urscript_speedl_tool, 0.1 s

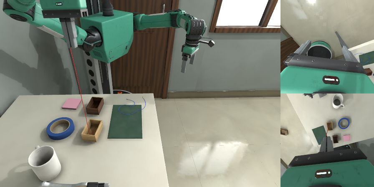R -204 194 507, 3 99 -15, -99 5 13, 2. L 266 449 855, 0 100 0, -57 0 -82, 110. Camera 600, 1 60 80, 100 -1 0

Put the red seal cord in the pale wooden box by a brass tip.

speedl(in_tool([-0.022, 0.007, 0.075, -0.06, -0.08, 0.00]), a=5) # right
rq_move(255) # right
speedl(in_tool([0.000, 0.000, 0.000, 0.00, 0.00, 0.00]), a=5) # left
rq_move(0) # left
